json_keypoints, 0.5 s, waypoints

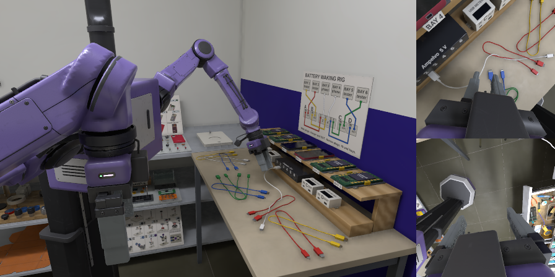R 279 -360 315, 0 0 -100, 42 -91 0, 94. L 482 397 110, 40 -20 -89, -46 -89 0, 29. Base. Camera 479 -655 556, -22 93 -30, 97 22 -1
{"right": {"points": [278.5, -360.1, 434.9, 254.7, -308.1, 315.0, 302.7, -411.5, 314.9]}, "left": {"points": [433.7, 421.6, 216.8, 470.2, 375.4, 109.5, 492.8, 418.6, 109.6]}, "base": [0.0, 0.0, 0.000]}

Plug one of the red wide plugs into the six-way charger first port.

{"right": {"points": [279.3, -359.4, 434.8, 255.1, -308.2, 314.7, 303.1, -411.6, 315.0]}, "left": {"points": [458.9, 380.4, 215.9, 454.4, 320.9, 108.9, 500.9, 337.6, 109.0]}, "base": [0.1, 0.0, -0.001]}
